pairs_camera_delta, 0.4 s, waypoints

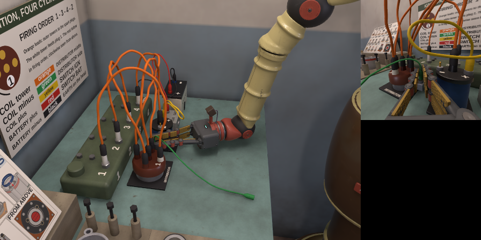R -65 67 999, -95 17 -25, -30 -54 78, 12. Base. Camera 1471, 0 -83 -55

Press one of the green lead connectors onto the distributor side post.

position x=+0 y=+5 z=+3 rotation rx=+0.1 ry=+0.6 rz=-0.9 grip=-4 | base forward=+0 left=+0 turn_left=+0.0
